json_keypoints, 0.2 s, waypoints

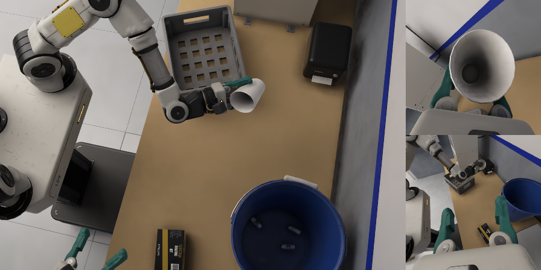R 412 -241 522, 28 87 -41, 96 -23 16, 72. L 609 213 311, 88 47 -9, 21 -55 -81, 51. Camera 631 -226 1273, -11 29 -95, 97 22 -4
{"right": {"points": [379.0, -345.4, 571.8, 367.9, -230.5, 515.2, 456.2, -251.8, 529.6]}, "left": {"points": [503.3, 157.0, 321.3, 616.3, 193.6, 281.8, 601.2, 233.0, 339.4]}}

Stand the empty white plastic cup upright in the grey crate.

{"right": {"points": [378.7, -345.3, 571.9, 367.8, -230.4, 515.2, 456.1, -251.8, 529.6]}, "left": {"points": [486.3, 189.5, 316.2, 595.4, 228.2, 269.3, 578.3, 273.9, 318.3]}}
